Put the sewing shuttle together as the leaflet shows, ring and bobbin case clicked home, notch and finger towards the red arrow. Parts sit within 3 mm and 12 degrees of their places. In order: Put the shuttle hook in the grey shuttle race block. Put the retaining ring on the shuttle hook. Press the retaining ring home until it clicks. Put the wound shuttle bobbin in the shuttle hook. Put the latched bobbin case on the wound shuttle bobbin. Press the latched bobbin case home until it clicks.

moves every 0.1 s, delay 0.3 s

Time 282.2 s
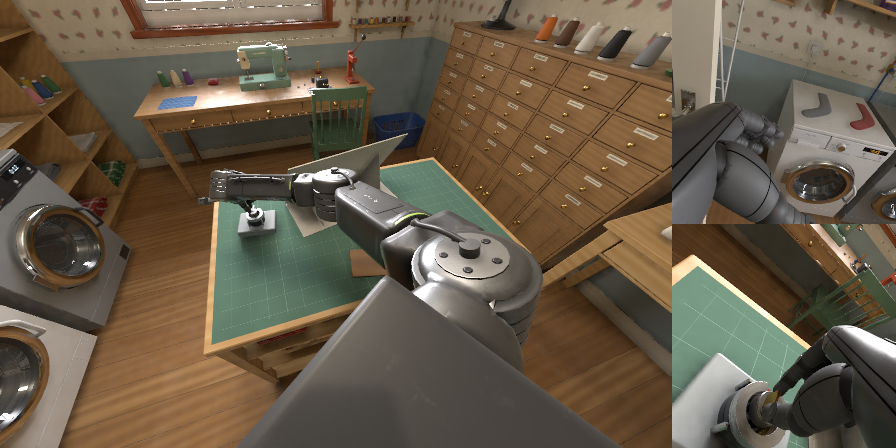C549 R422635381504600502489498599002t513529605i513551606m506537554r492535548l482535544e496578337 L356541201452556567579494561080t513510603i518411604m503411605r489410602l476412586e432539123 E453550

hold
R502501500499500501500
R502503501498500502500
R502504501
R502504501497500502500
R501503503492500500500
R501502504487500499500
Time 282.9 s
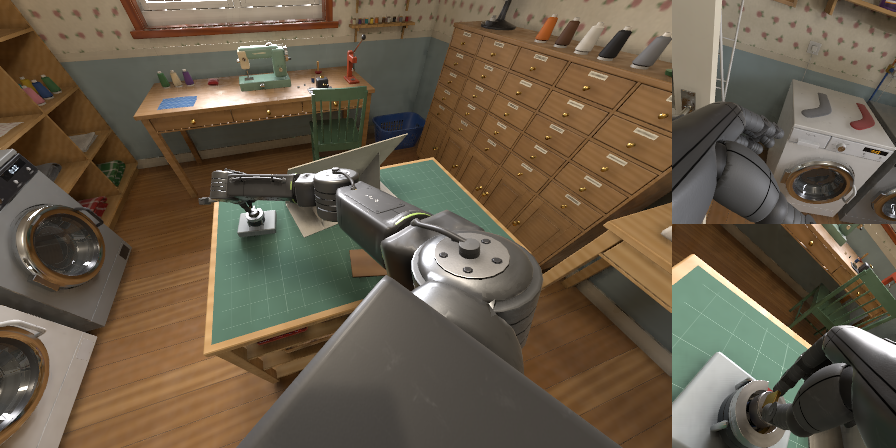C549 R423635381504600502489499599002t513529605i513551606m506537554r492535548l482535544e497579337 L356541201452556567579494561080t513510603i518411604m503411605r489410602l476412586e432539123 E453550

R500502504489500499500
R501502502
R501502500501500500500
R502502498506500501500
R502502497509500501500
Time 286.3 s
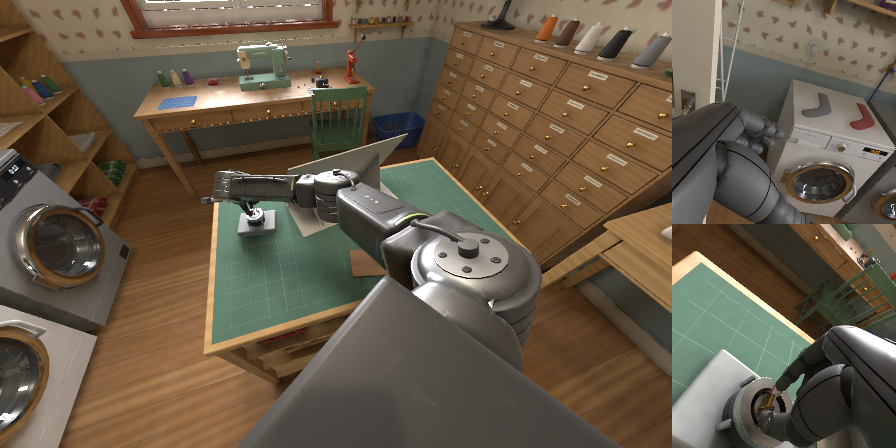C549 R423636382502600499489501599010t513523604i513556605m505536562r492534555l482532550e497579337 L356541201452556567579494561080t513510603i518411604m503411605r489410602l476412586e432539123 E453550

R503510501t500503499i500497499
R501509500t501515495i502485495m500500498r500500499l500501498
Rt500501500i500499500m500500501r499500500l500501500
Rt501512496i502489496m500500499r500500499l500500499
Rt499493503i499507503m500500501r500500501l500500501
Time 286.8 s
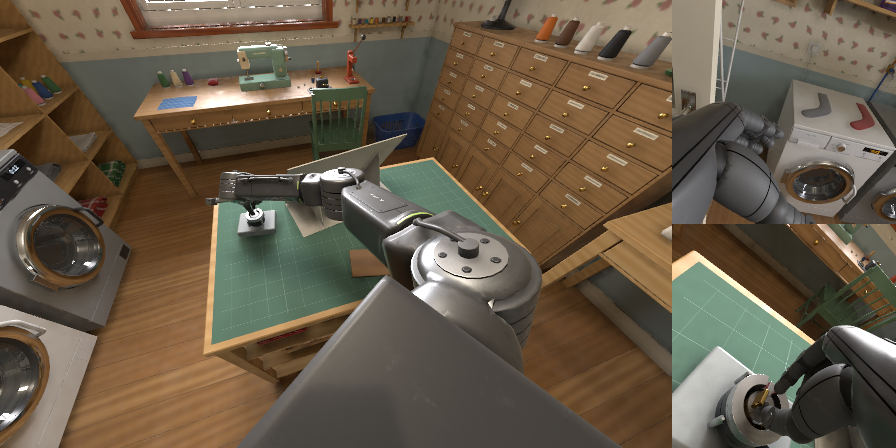C549 R424638382500600500487500599004t513527604i513552604m505537562r492534555l482533550e500579338 L356541201452556567579495561080t513510603i518411604m503411605r489410602l476412586e431539123 E453550

Rt500499501i500501501
Rt500502500i500498500m500500497r500500498l500500498
Rt500496501i499503501m500500501r499500500l500499500
R501501500m500500501l500500501
R501503500t499493501m500500502r500500502l500500501
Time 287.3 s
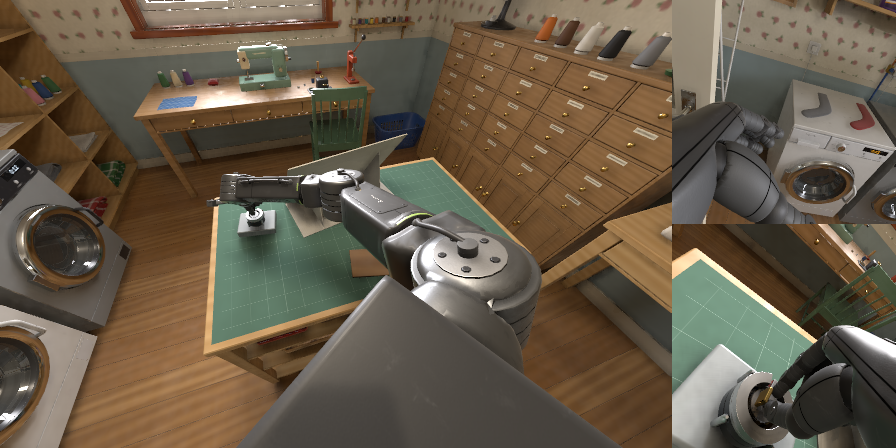C549 R424639382500600500487500599000t513531604i514548604m505537562r492534555l482533550e500580338 L356541201452556567579494561080t513510603i518411604m503411605r489410602l476412586e431539123 E453550

R502506500t499497501
R502508500t500499500
R501508500
R501510499
R501511500
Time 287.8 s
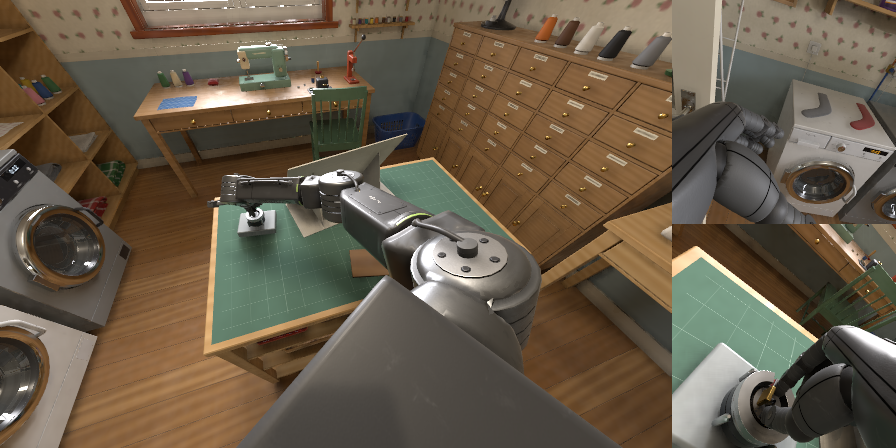C549 R424640382500600500487500599004t512527605i513551605m505537562r492534556l482533550e499580337 L356541201452556567579494561080t513510603i518411604m503411605r489410602l476412586e431539123 E453550

R501512500i500501500
R502513500
hold
R501510499
R501506500t500502500i499502502
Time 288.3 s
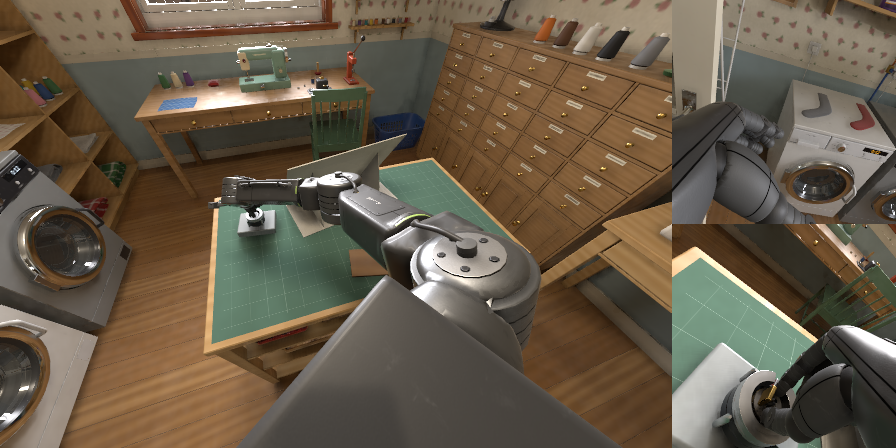C549 R424641383499600501488499599005t512526605i513550605m505537563r492534556l482533550e498581338 L356541201452556567579494561080t513510603i518411604m503411605r489410602l476412586e430539124 E453550

R501501500i499503502
R501496500
R502494499
hold
R502495499t500499500
Ri500499499
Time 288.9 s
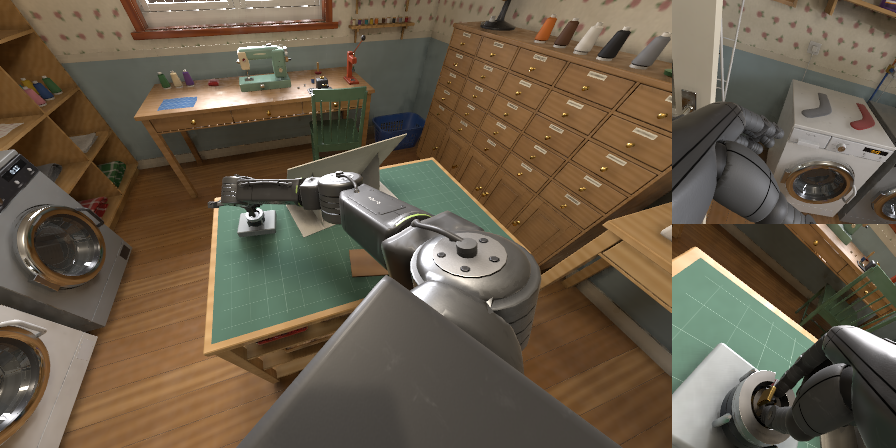C549 R424640383500600501488499599003t513527605i513550606m505537562r492534556l482533550e499581337 L356541201452556567579494561080t513510603i518411604m503411605r489410602l476412586e431539124 E453550

hold
hold
hold
hold
R501499500
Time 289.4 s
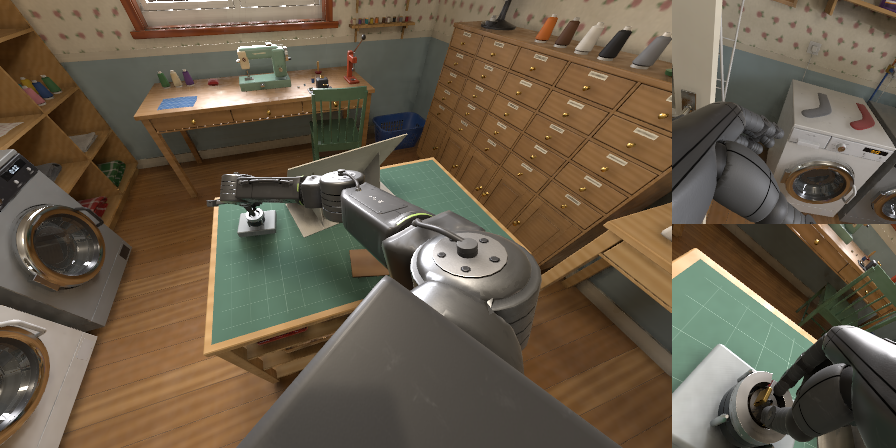C549 R425639382500600500487500599005t513527605i513552605m505537563r492534556l482533550e500580338 L356541201452556567579494561080t513510603i518411604m503411605r489410602l476412586e431539123 E453550

hold
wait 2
R501491500t500497500i500503500
R501481500500500501500t500492500i500509500
R502468500499500506500t500487500i500514500
R503458500499500511500t500483500i499517500
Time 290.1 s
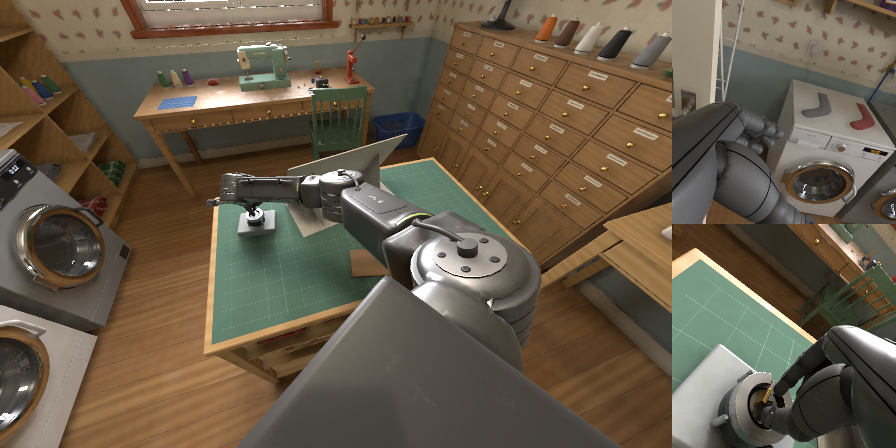C549 R424639382500600500487500599005t512527605i513552605m505537563r492534556l482533550e500580338 L356541201452556567579494561080t513510603i518411604m503411605r489410602l476412586e431539123 E453550

R505450500498500520500t500482500i499518500
R506446501497499527500t500481500i500518500
R507444501496499532500t500481499i500517499e550491514
R507444501495500534500t501486498i501513498e549492511
R506448500496500532500t500492498
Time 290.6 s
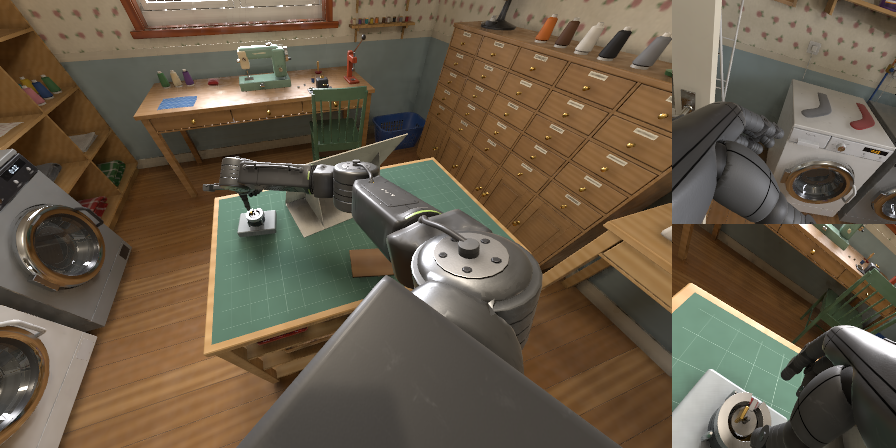C549 R425625382487599499488499599035t512507605i512573606m505537562r492534556l482533550e506577341 L356541201452556567579494561080t513510603i518411604m503411605r489410602l476412586e432539123 E453550

R505456499496500527500t500497499
R504470499497499519500
hold
R502493500
hold
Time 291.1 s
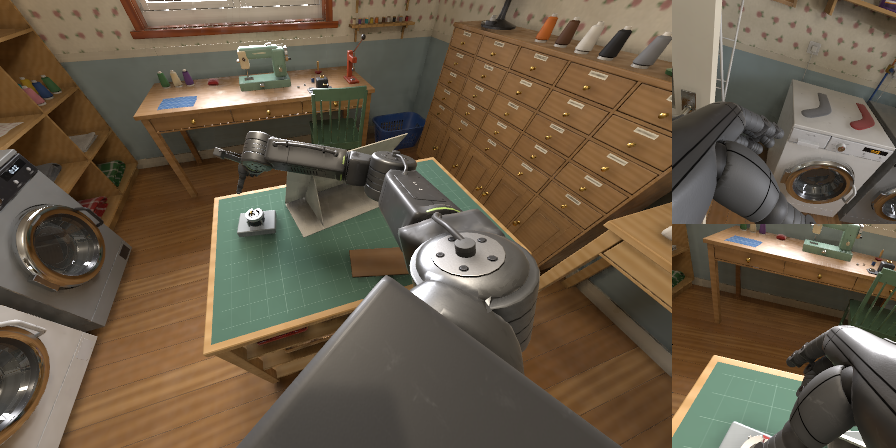C549 R425604382448585494488500599059t513490603i513587605m505537562r492534556l482533550e524574346 L356540201452556567579495561080t513510603i518411604m503411605r489410602l476412586e431539123 E453550

hold
hold
hold
hold
hold
